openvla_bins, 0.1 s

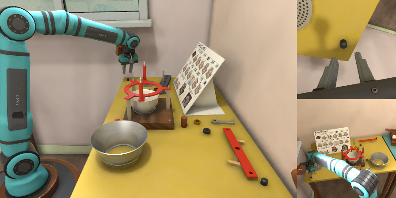R -137 -176 1278, -16 70 69, -89 21 -41, 33. Base. Camera 455, -2 -90 -43

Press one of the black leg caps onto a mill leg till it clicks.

128 128 128 128 128 128 77 128 128 128
